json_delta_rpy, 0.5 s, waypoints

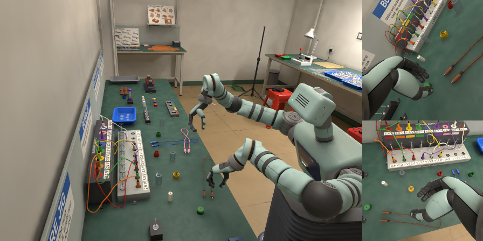R 639 -105 244, -18 60 -78, 76 -41 -50, 30, tips 13 18 105, 20 61 106, 5 60 106. L 577 94 103, 1 4 -100, -98 18 -1, 18, tips 13 -25 104, 20 -55 105, 5 -55 105. Base. Camera 788 826 747, -7 -89 -45, -100 5 5

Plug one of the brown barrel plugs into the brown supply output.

{"right": {"position": {"x": 9.6, "y": 2.2, "z": 5.4}, "rotation": {"roll": 4.3, "pitch": 3.7, "yaw": -6.0}, "grip": 0.36, "thumb": {"thumb_x": 0.2, "thumb_y": -0.1, "thumb_z": 0.0}, "index": {"index_x": 0.0, "index_y": 0.1, "index_z": 0.0}, "middle": {"middle_x": 0.0, "middle_y": 0.1, "middle_z": 0.0}}, "left": {"position": {"x": 6.3, "y": -30.6, "z": -17.1}, "rotation": {"roll": -4.9, "pitch": 1.3, "yaw": 4.2}, "grip": 0.26, "thumb": {"thumb_x": -0.2, "thumb_y": 2.8, "thumb_z": 0.5}, "index": {"index_x": 0.2, "index_y": -0.8, "index_z": 0.2}, "middle": {"middle_x": 0.0, "middle_y": -1.1, "middle_z": 0.3}}, "base": {"forward": -0.1, "left": 0.1, "turn_left": 0.0}}
